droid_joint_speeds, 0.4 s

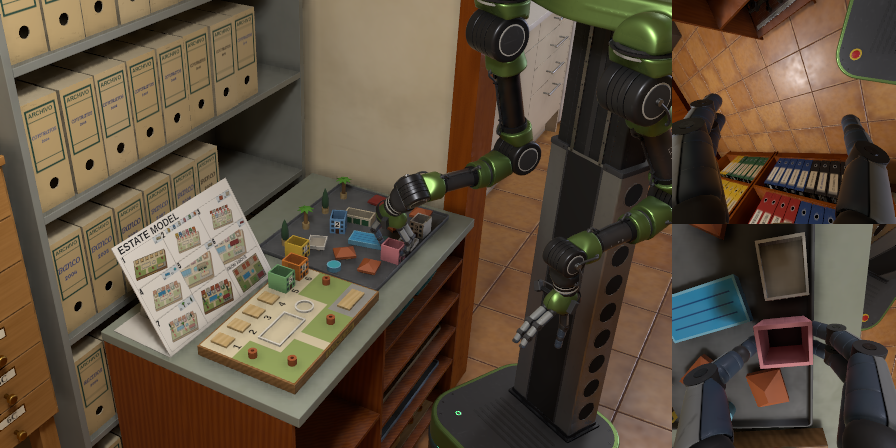R joints 2 -24 115 -40 -79 -122, 300 -315 830, -18 -10 -98, -48 88 0, 51, tips 0 -34 145, 12 34 147, -12 34 146. L joints -3 -41 125 0 -99 3, 235 216 828, 43 0 -90, -90 1 -43, 126, tips 0 75 145, 12 -74 147, -12 -74 147. Torso joints 697. Base. Camera 1457 1282 2095, -44 -73 -52, -86 52 0

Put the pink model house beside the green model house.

[0.06, 0.24, 0.30, 0.05, -0.36, -0.41, 0.71, 0.000, 0.000, 0.000, 0.000, 0.000, 0.000, 0.000, 0.000, 0.000, 0.00, 0.00, 0.00, 0.00, 0.00, 0.00, 0.00, 0.000, 0.000, 0.000, 0.000, 0.000, 0.000, 0.000, 0.000, 0.000, 0.000, 0.000, 0.000, 0.000]
